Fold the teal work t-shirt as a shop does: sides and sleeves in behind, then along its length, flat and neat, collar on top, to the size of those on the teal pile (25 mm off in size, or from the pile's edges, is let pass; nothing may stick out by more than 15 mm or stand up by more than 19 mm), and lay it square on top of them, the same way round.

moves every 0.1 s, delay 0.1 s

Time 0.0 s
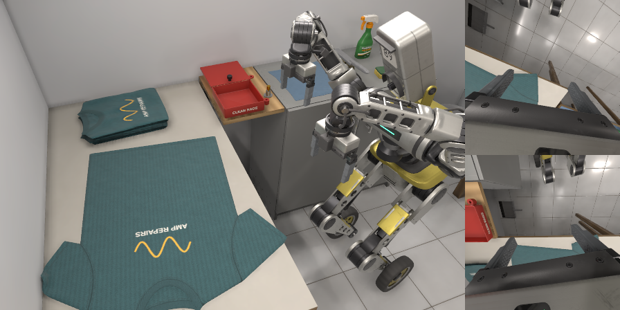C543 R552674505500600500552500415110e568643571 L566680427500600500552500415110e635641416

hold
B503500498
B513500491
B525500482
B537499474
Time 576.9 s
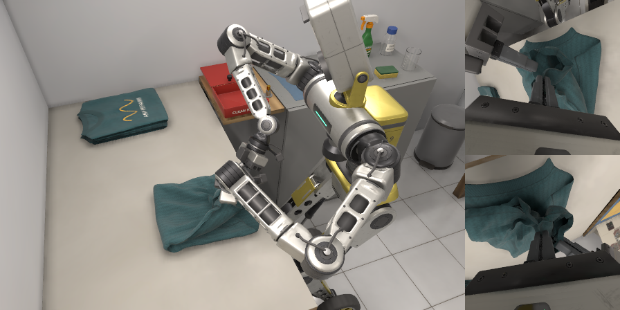C543 R503720446454576455538471412003e500635521 L500716438501585553484553417003e550686360

R502506500499500500500 L503507500
R502503499499500500500 L502503500
hold
hold
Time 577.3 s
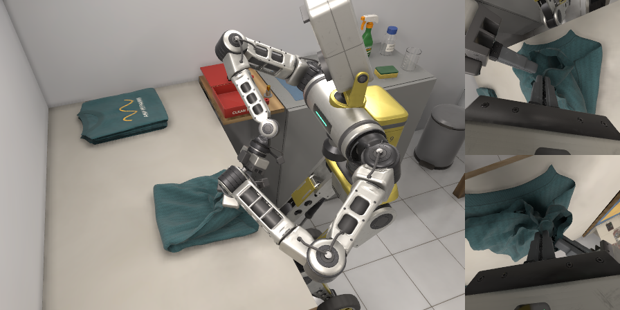C543 R504723446454576453538469413003e499638521 L501719438501584554484553417003e551687360

L500500500
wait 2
R500500498 L501499498
R501500495 L501499495
R503501490 L502498492
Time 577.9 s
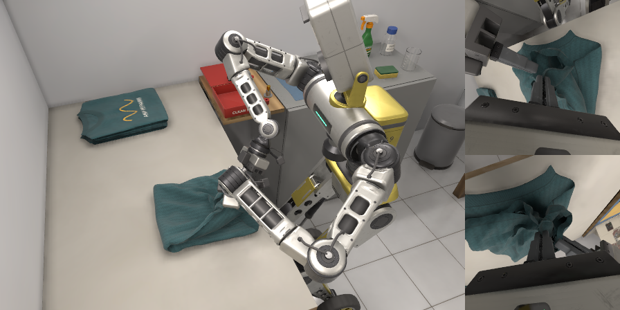C543 R504723445454576453538469413003e499638520 L501719438501584554484553417003e552687359

R505502486 L503498488
R506504483499501501500e501503477 L505499484
R507506481 L506500483
R507508480499500501500 L506502483
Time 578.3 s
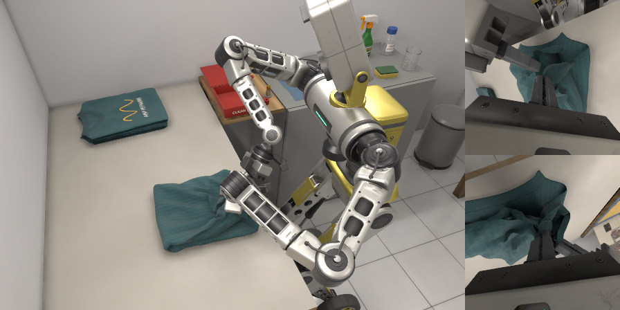C543 R506725438453575453538469413003e500639511 L503718431501584554484553417003e556686356

R506510482499500501500 L506503483
R505513484499501502500 L507503483
R504515487499501502500 L507504483
R503516491499501502500 L506504485
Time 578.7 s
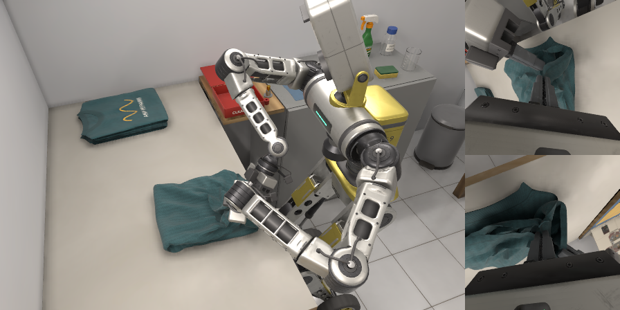C543 R509730431450573453538469413003e500646501 L506720424501584554484553417003e563686352

R501514496499500502500 L505504488
R501510499499500501500 L503503492
R500506500 L502502496
R500503500
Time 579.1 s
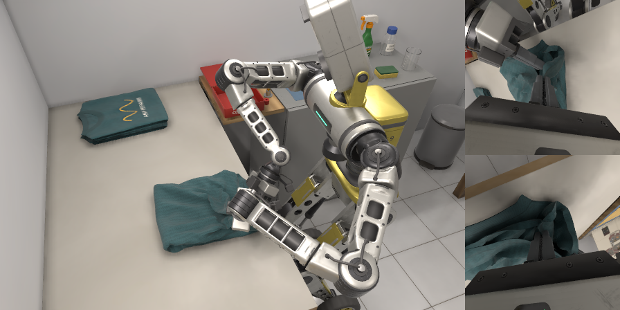C543 R509735430449572453538469413003e500650498 L508721420501584554484553417003e566685350

hold
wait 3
R502503499
R503506498500500500510
R502505498
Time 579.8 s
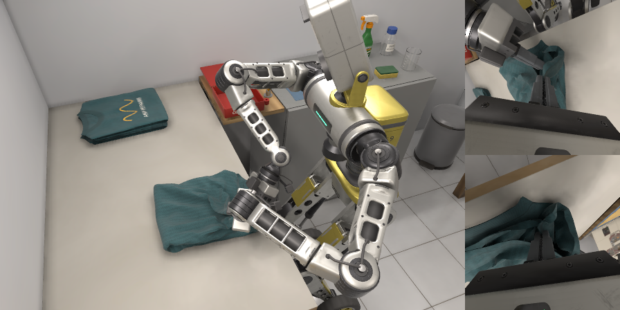C543 R509736429449572453538469413003e500652497 L508721420501584554484553417003e566685350

R501503500
hold
R500500500500500500507
R501499500
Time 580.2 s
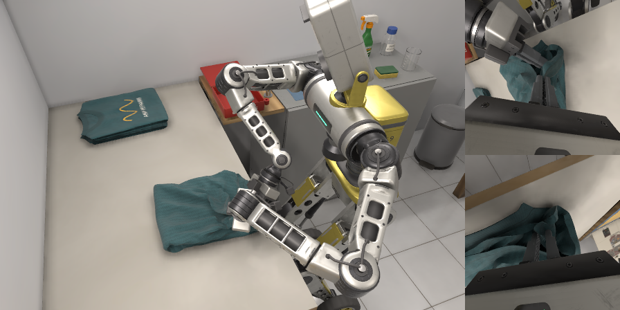C543 R510737429449572453538469413020e500652497 L508721420501584554484553417003e566685350

R502498501
R502496502
R503495502
R505492505500500499500
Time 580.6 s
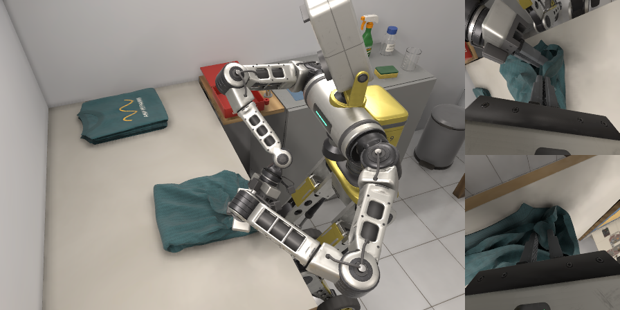C543 R511736430449572453538469413020e500651497 L508721420501584554484553417003e566685350

R507488509501500498503
R508484514502499497500
R508482518503499496504
R507482523504499495500e501476523 L503501501500500499500
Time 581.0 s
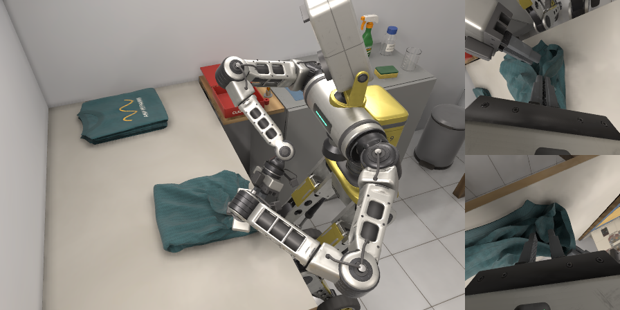C543 R514730435452574454538470412026e500645503 L508721420501584554484553417003e566685350

R505483526504499494504e502476528 L506502502499500498500
R501486529504500492500e501479536 L511505504498499496500
R498489530505500492503 L515508505497498494500
R496491531506500492500 L516512505497498493500
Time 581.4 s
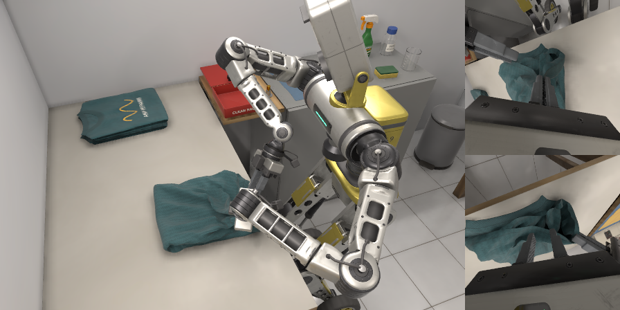C543 R515723447460582458535471411033e500635517 L511723421504585552488552416003e567686350

R495493531506500491503 L514515505497498493500
R493496530505501491500 L511517504497499493500e497502502
R492498528505501492500 L508517503497499494500e496502502
R492499523504500493500 L504513501498499496500
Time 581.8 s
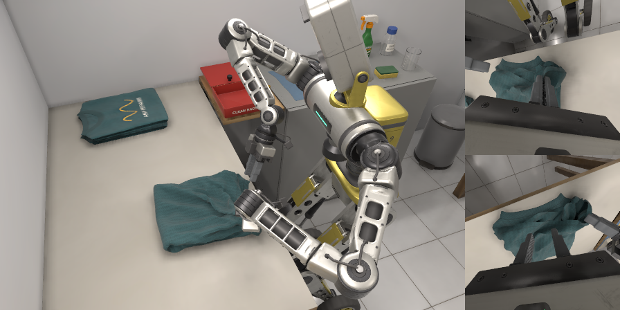C543 R513720460471589465531474409036e504630535 L517729423512587548495549413003e566687351

R493500518503500495500 L501509500499499497500
R495500512502501497500
R497500507502501498500e503497506 L500501500
R498500503e502497501
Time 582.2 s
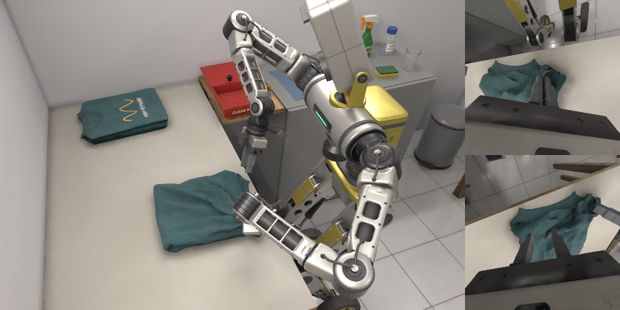C543 R511720467478592468529475407036e506630542 L517733423515587547498548412003e565688352

Re500499500
hold
hold
hold
R499500501500500499503
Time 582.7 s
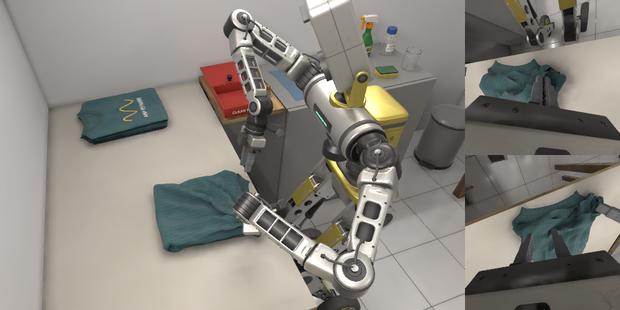C543 R510720468478593469529476407036e506630542 L518733423515587547498548412003e565688352

R497500503501500498506
R494500506503501497500
R492501508504501495505
R490503509505501493500
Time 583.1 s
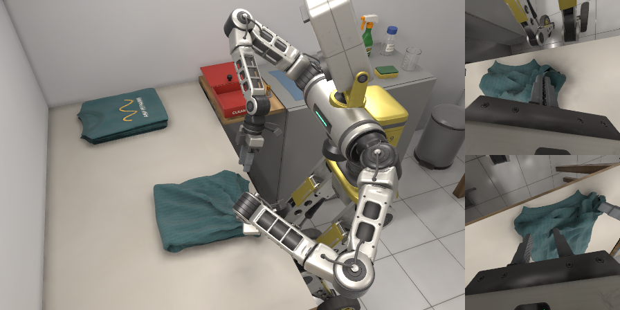C543 R508720469481594472527478406047e507630545 L518733423515587547498548412003e565688352

R488505510506502492503e497510507
R486511510506502492500e492518506
R485517508506502493500e489523504
R487523506505502494500
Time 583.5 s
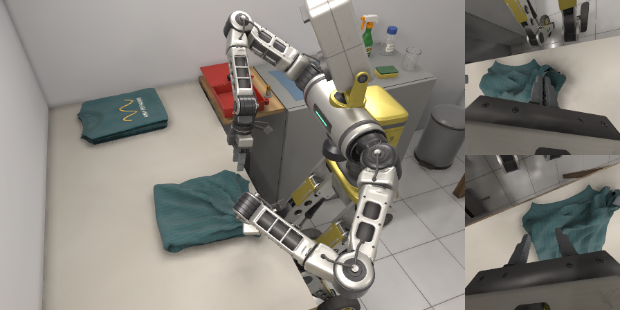C543 R503724474492598481522483404050e504637547 L518733423515587547498548412003e565688351

R491526504504502496500e489523496
R494525502502501498500e490524498
R496522501e493519498
R499516500500500500500e495512497
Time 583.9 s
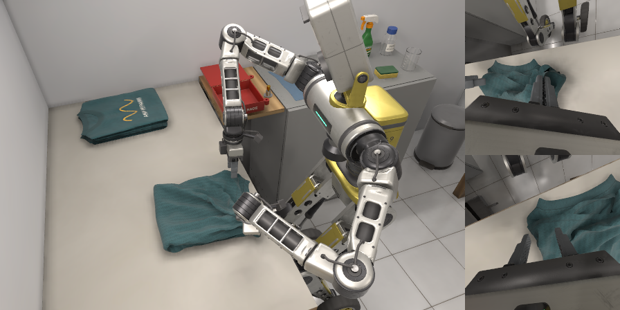C543 R499735475498599485519486403050e500646546 L518733423515587547498548412003e565688351

R500509500e497506497
R500504500
hold
hold
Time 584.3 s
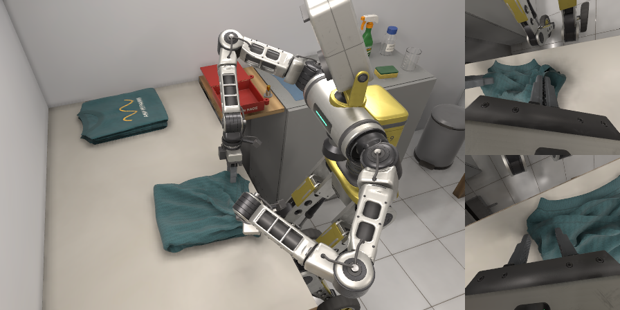C543 R499738475497599485519486403050e499648545 L518733423515587547498548412003e565688352

R500499500500500500490
R500499500500500500490
R500500500500500500497
hold
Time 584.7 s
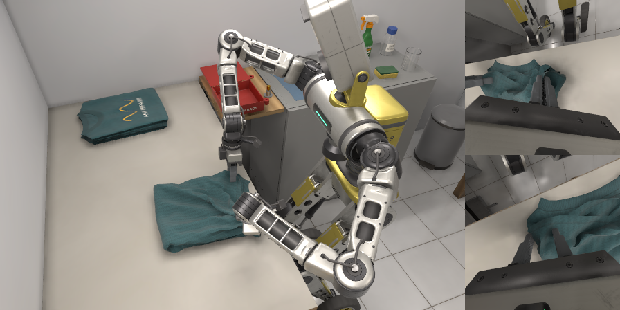C543 R499738475497599485519486403037e499648546 L518733423515587547498548412003e565688352

R500500500500500500490
hold
R500500500500500500497
hold
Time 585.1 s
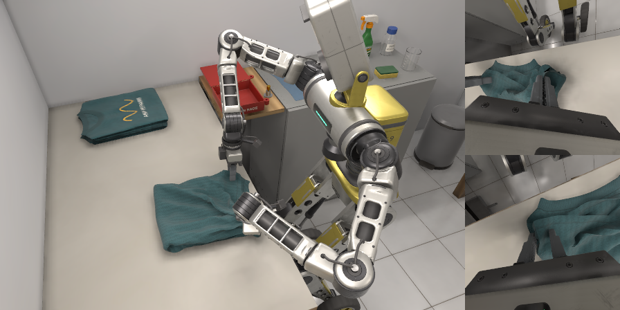C543 R499738475497599485519486403024e499648546 L518733423515587547498548412003e565688352

R500500500500500500490
hold
R500500500500500500497
hold
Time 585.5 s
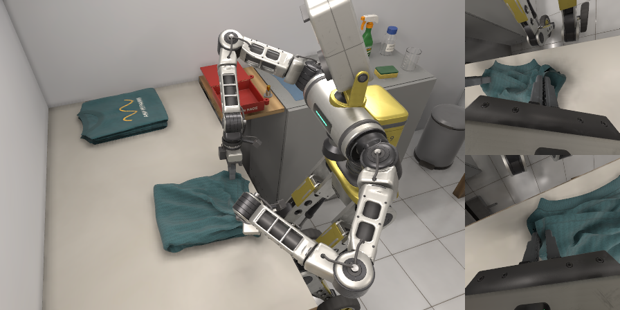C543 R499738475497599485519486403011e499648546 L518733423515587547498548412003e565688352

R500500500500500500495
R500500500500500500495
hold
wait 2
R500500500500500500490
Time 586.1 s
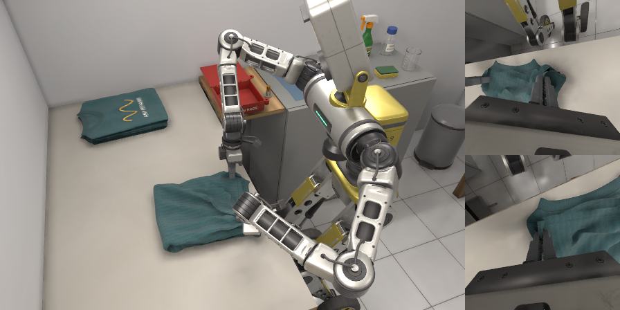C543 R499738475497599485519486403005e499648546 L518733423515587547498548412003e565688352

hold
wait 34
R499497500499500500500 L500497500500499501500
R499493500498500499500 L500494500500498502500
R499486500496499499500 L499488499501496503500
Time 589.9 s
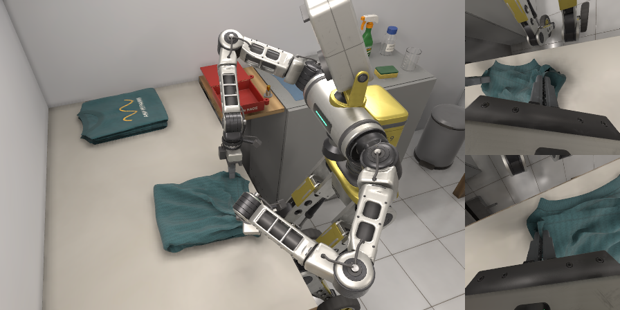C543 R499737475498599485519485403004e499647547 L518732423513587547498548412003e566687351

R497480501493499499500 L498483498502494505500
R496474502490498498500 L497479497503493506500
R495471502489498498500 L496477497503492507500
R493471502488499498500 L495478496503491507500
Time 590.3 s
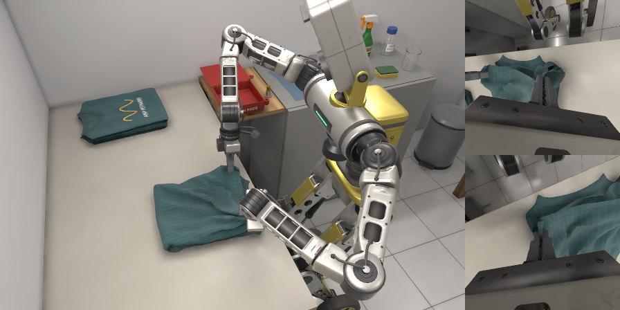C543 R497728476500596473521473406004e504647558 L516724422502586551502551414003e572684348

R492474502487499498500 L494480495503490507500
R491476502487499498500 L494481495503491507500
R491478502488499498500 L493483495503491507500
R492482501489499499500 L493485495502492506500
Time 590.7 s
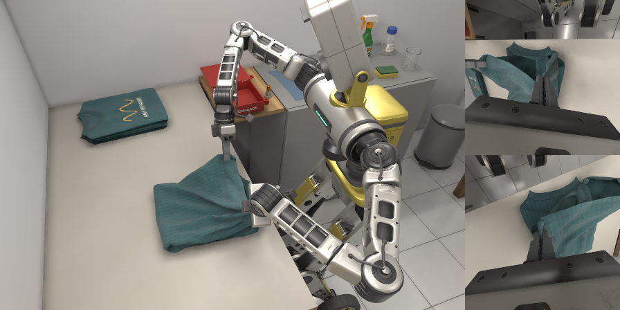C543 R494716477503589455521456413004e511651570 L514715420485583554509555417003e578680345

R493486501491500499500e510505514 L495488496502493505500
R495491501493500499500e507502508 L496492498502495503500
R497494501496500499500e504502505 L497496498501497502500
hold
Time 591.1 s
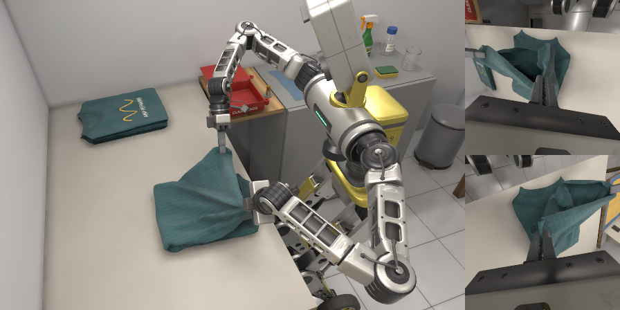C543 R491711477505583445521445419004e514652574 L512710419475580554513558420003e581679344

R500500500499500500500
hold
hold
hold
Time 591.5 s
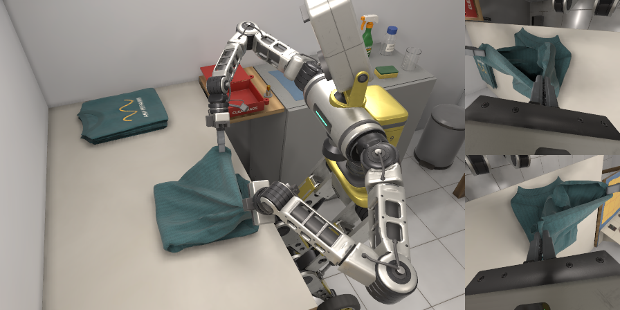C543 R491710477505583444521444420004e514653574 L511710418474580554513558420003e581679344

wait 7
R500499500 L500499500500499500500
R499498500499501499500 L499498500501498499500
R498496499498502499500 L498497499502498499500
R498495499497502498500 L497496499503498499500
R497494499497503497500 L496494498504496499500
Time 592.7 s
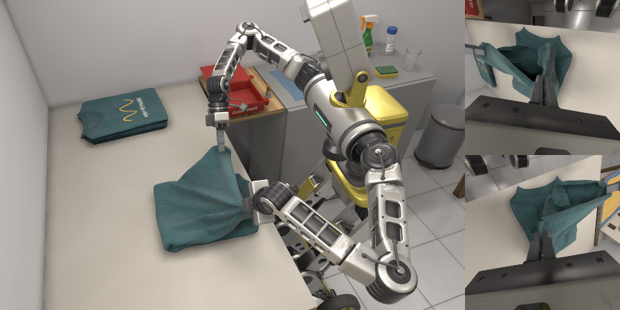C543 R490709477505582442519442420004e515653575 L511709418474579555515560421003e581679344

R496493499496504496500 L496492498505495499500
R495490498495505495500 L495491498506494498500
R494489498494506495500 L493491498507493497500
R494488497494507494500 L492490498508492497500
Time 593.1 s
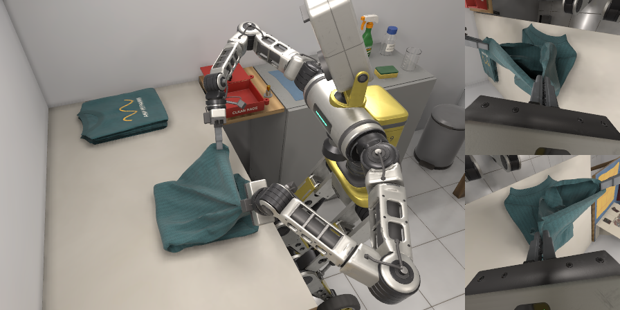C543 R489705476506577437510437423004e516654576 L509706417471575559523565428003e582679344

R493487497493508493500 L492488498509492496500
R491486497492509492500 L491487497510491496500
R490486497492509490500 L489486496510490495500
R490486496492510489500 L488486496511489494500
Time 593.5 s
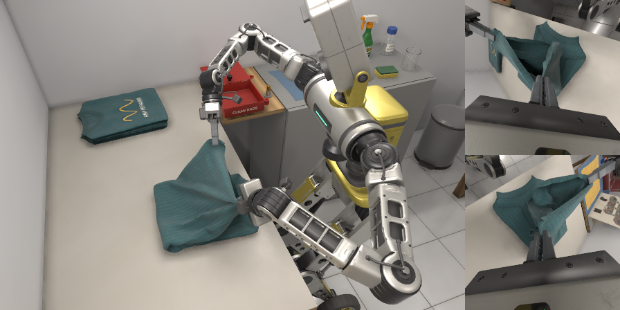C543 R485700475506569428493429430004e517656578 L505701416467569565536573442003e583678344

R490486496492510489500 L488486497512489494500
R489486497492510489500 L488486497512489494500
R488487497492511489500 L487487496512489494500
R488488496493511489500 L487487496513490494500
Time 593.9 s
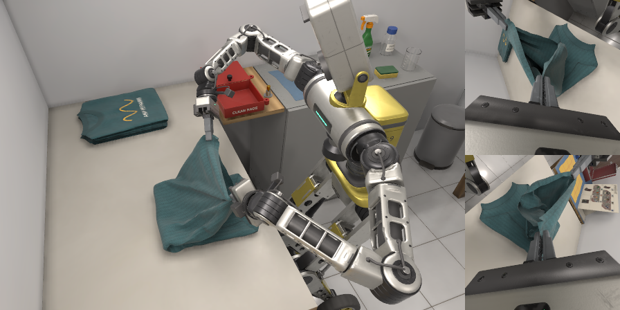C543 R480693474505559419470424442004e517657578 L499694415462560571552577463003e583679344

R488488496493510488500 L487488496513490494500
R488488496493510488500 L486488496512490493500
R488489496493510488500 L486489496512490493500
R487490496493510488500e499499499 L486489496512490493500
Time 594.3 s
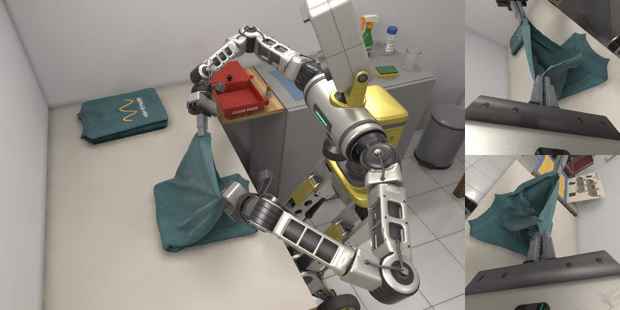C543 R475688472502549413449426457004e516658578 L493689413457550575564576486003e581679344

R487491496493510488500e498497497 L486490496512490492500
R487491496494510488500e498499498 L486490496512490492500e497498500
R487491496494509487500 L485491496512490493500e498499500
R486492496494509487500 L485491495513490493500e496500501
